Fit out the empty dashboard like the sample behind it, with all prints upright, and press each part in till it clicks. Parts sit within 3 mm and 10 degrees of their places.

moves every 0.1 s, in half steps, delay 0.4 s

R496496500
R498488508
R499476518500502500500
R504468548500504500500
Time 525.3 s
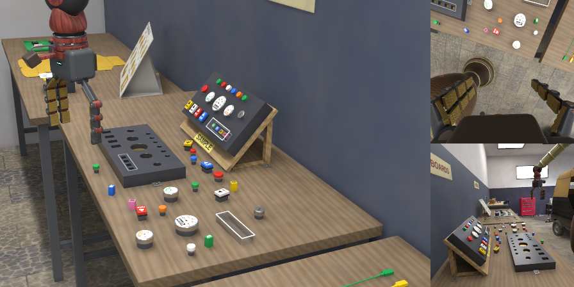C523 R430603510501600500568499427132e343480536

R510466585500506500500
R516474615500508500500
R517488631500510500500
R519498635500510500500
R519498635502510500500
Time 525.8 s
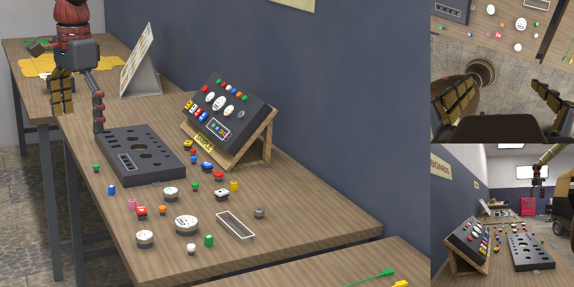C523 R431598518501600500567499426132e341479538

R519498635504510500500
R517498637504510500500
R517498637502510500500
R517498639502510498500
R519498639502510498500
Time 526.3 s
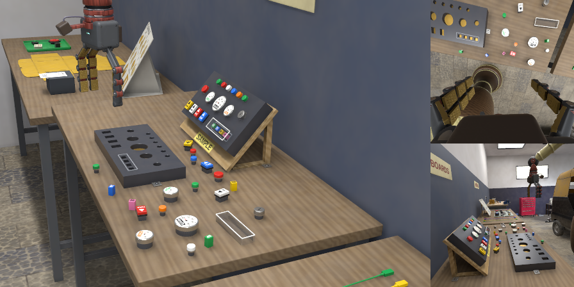C523 R436596553500600498560499420132e343479546

R519498637504512500500
R519498637504512500500
R519498635502510498500
R517498633502508498500
R518498627502508500500
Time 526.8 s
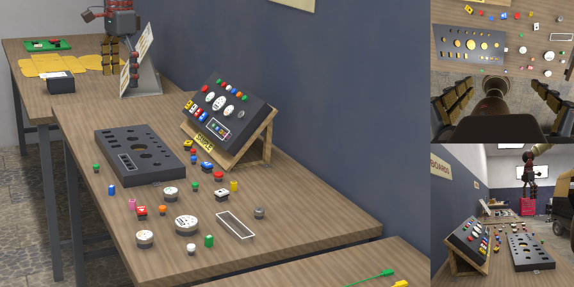C523 R441596590500600498551498414132e351482557

R515498607504508500500
R512498581504508500500
R507496550
R505496524502502498500
R502498506
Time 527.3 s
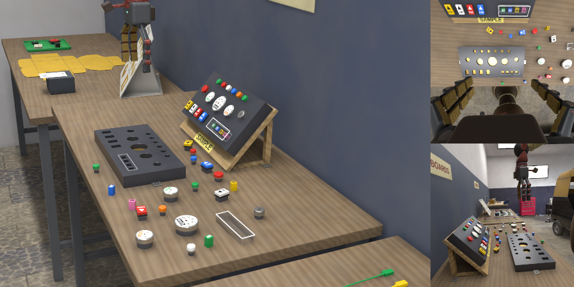C523 R446596625500600498543499410132e362489573

R500498500
hold
hold
hold
R498496498
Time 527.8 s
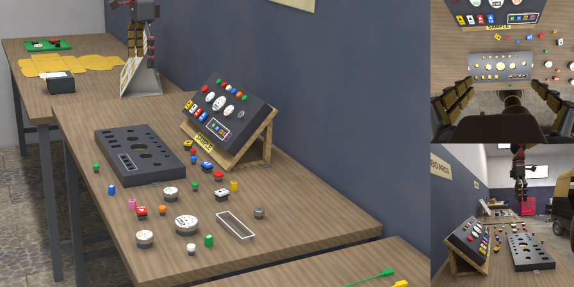C523 R448596635500600499540499408132e366492579

hold
R496492496
hold
hold
hold
R506502494500500500460
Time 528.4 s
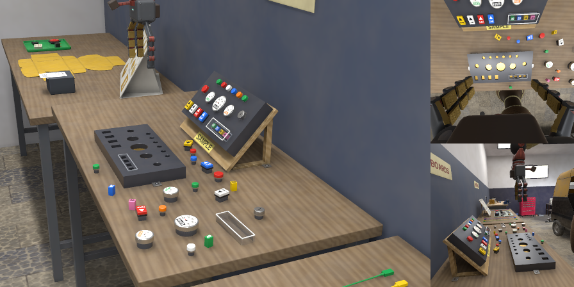C523 R448596635500600500540500408132e366493579

R520510491500500500460
R551530483500500500460
R581550476502500500500
R606568469502500500460
R612572466502500498460
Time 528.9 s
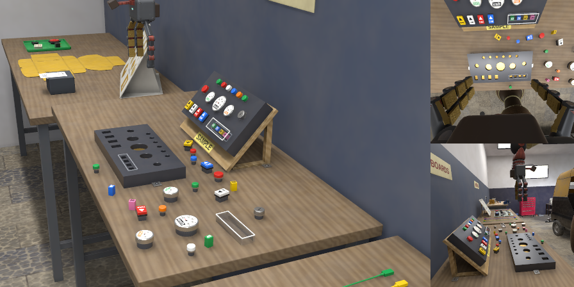C523 R448596635500600500540500408132e366493579

R600574467502500498460
R581572474502500496460
R555572481500500496460
R533572490500500496460
R514572497500500496460
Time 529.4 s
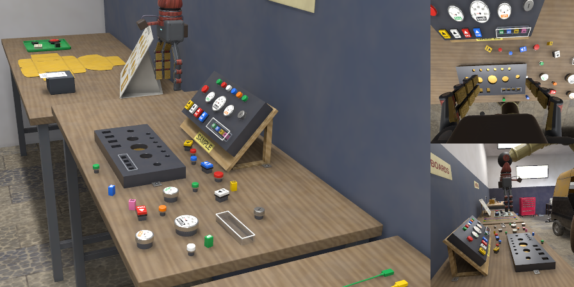C523 R470610629499600500540501408108e384506581

R502572500500500498460
R496572500
R496572500
R496568500
R498560500
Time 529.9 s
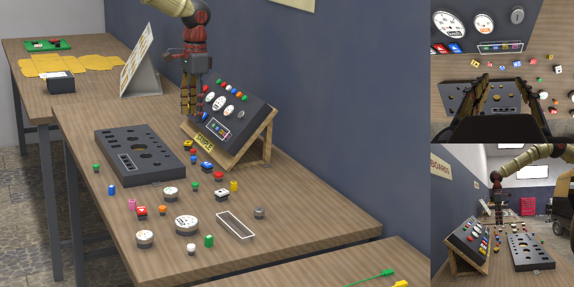C523 R485631625500600501540501408062e397521583

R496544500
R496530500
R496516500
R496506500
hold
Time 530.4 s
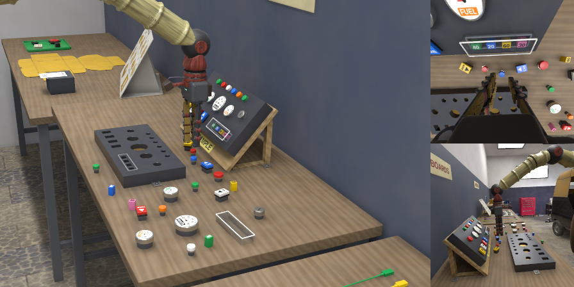C523 R485650625500600501540501408031e401530585

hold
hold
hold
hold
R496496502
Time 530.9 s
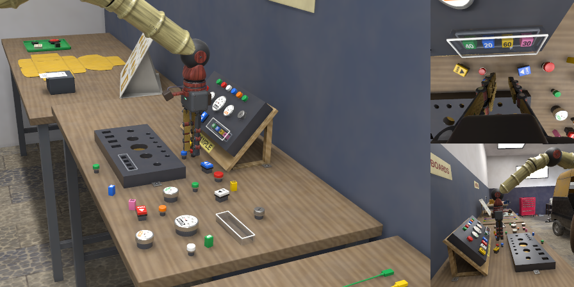C523 R485656625500600501540501408031e403533585

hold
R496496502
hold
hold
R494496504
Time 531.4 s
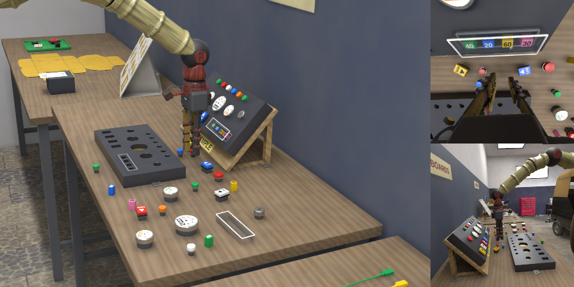C523 R485656625500600501540501408031e403533585

R489496511
R479494525
R468494536
R464496544
R462498544
R468498536
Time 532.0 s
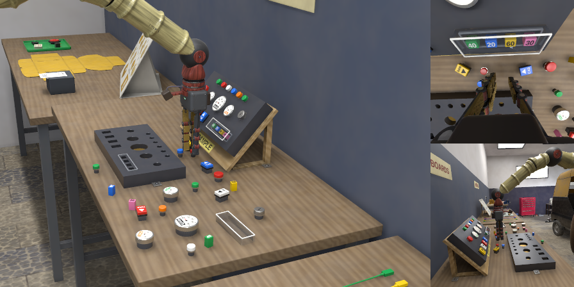C523 R484656626500600501540501408031e402532586

R477498527
R485496515
R492496506500500500500
R496496502
hold
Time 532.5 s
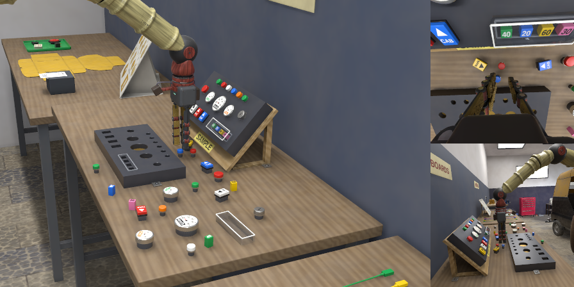C523 R476656637500600501540500408031e398531592

hold
hold
R498506498
R498516496
R498520498
R498518500500500498484
